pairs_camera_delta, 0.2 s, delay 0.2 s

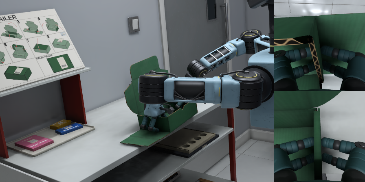R 185 77 1733, -33 76 55, 61 -27 74, 6, tips 19 -13 107, 19 10 104, -19 10 105, -19 -12 106. L 75 171 1545, 4 95 30, -63 26 -73, 1, tips 18 9 108, 19 -9 107, -19 -9 108, -19 9 109. Base. Camera 1412, -11 -96 -25

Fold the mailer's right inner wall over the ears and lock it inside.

R: position x=-3 y=-5 z=-1 rotation rx=-2.4 ry=-0.2 rz=-2.4 grip=-6 thumb thumb_x=+0 thumb_y=+10 thumb_z=-8 index index_x=+0 index_y=-14 index_z=-10 middle middle_x=+0 middle_y=-15 middle_z=-11 ring ring_x=+0 ring_y=+15 ring_z=-12 | L: position x=-10 y=-64 z=-22 rotation rx=+1.9 ry=+6.2 rz=+1.6 grip=+40 thumb thumb_x=+0 thumb_y=+21 thumb_z=+5 index index_x=+0 index_y=-21 index_z=+6 middle middle_x=+0 middle_y=-21 middle_z=+5 ring ring_x=+0 ring_y=+21 ring_z=+4 | base forward=+0 left=+0 turn_left=+0.0
